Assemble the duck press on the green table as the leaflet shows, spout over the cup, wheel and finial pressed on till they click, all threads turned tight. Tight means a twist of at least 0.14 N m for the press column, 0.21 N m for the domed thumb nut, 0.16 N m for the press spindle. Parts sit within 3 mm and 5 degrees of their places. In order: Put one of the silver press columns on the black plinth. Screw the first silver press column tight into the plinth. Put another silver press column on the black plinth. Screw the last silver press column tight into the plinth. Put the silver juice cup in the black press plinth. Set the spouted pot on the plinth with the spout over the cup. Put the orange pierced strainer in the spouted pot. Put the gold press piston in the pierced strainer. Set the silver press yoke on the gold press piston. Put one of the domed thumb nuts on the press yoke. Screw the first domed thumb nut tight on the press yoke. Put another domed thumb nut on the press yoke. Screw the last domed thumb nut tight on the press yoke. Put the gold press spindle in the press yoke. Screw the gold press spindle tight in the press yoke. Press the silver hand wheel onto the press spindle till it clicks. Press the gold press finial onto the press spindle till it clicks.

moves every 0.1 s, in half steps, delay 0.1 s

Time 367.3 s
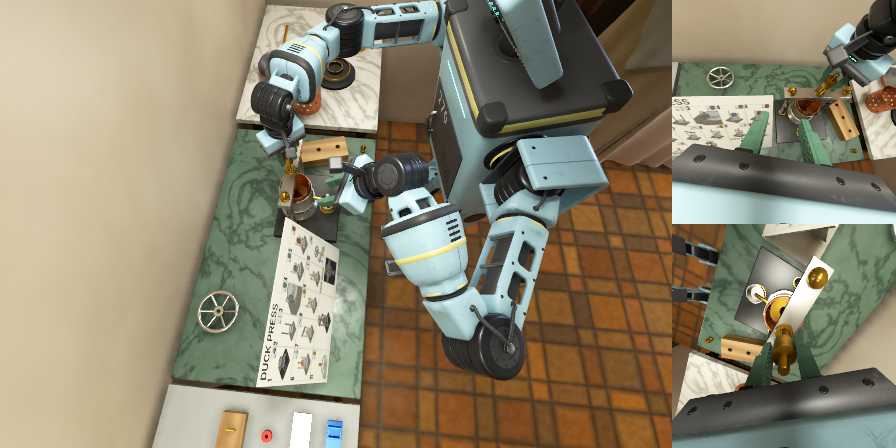C568 R466682375500600500409500459030e505634441 L493651332437574522533500594042e561633255

R500500502502610500500
R502500502502610500500
R502498502502610500500
R500498502502610500500
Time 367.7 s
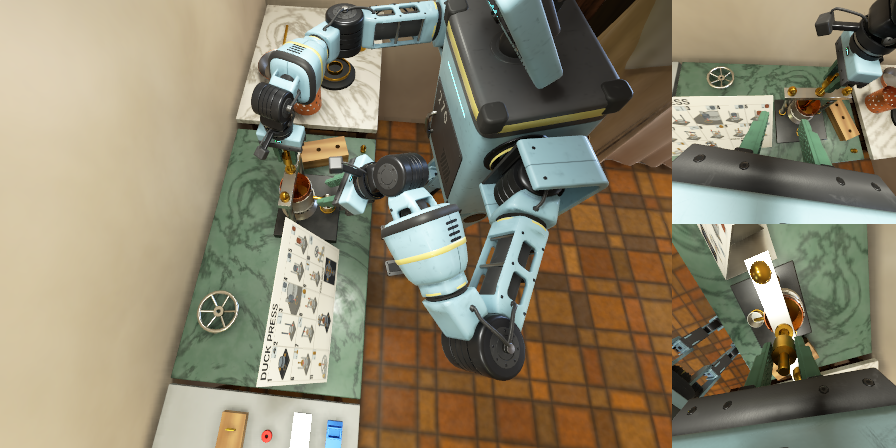C568 R466682375500600501405500530030e505634441 L493651332437574522533500594042e561633255

R502498502502610500500
R502498502500610500500
R502498502500610500500
R502498502502610500500
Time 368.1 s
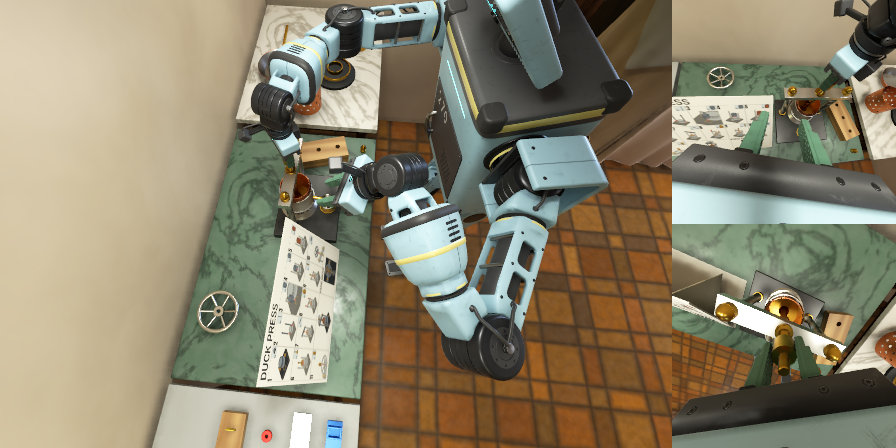C568 R466683375500600501458500591030e505634441 L493651332437574522533500594042e561633255

R502498502502610500500
R502498502502610500500e500510498
R502498502502610500500
R502498502502610500500
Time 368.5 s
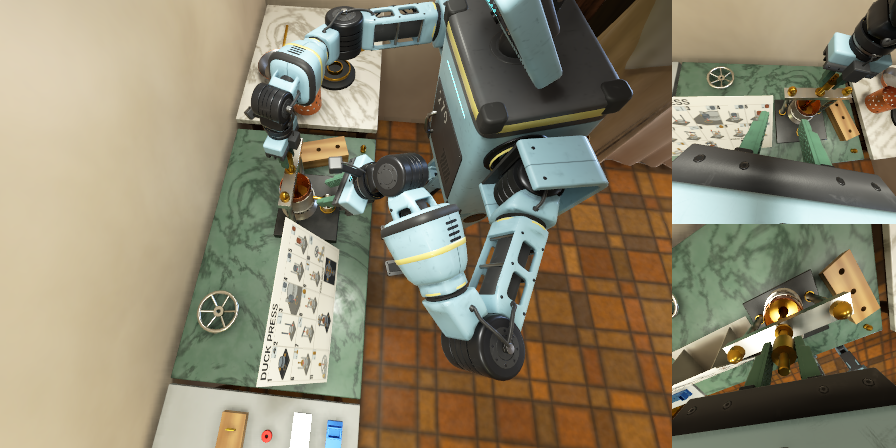C568 R466683376500600501539499592030e505635441 L493651332437574522533500594042e561633255

R500498502502608500500
R502498502502610500500
R502498502502610500500
R500498502502602500500
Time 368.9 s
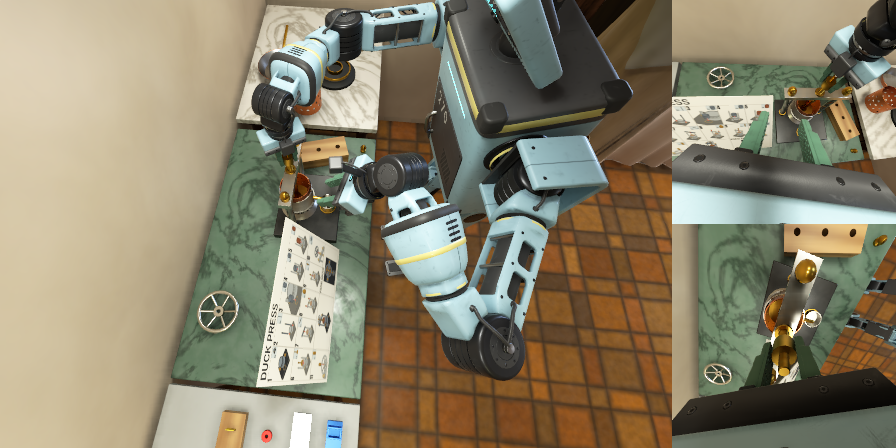C568 R466683376500600501597500524030e505637441 L493651332437574522533500594042e561633255

R502498500502564500500
hold
hold
R500498500500500500500
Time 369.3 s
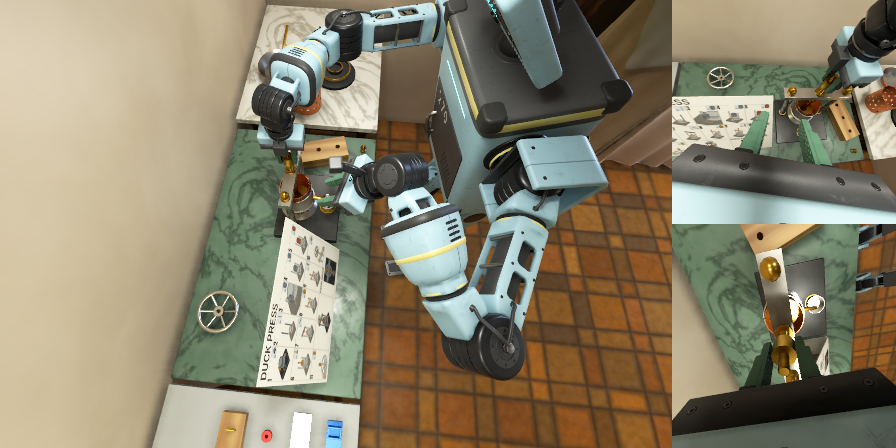C568 R466683376500600501600500495030e505637441 L493651333437574522533500594042e561633255

R500498500500500500511
hold
R502500500
hold
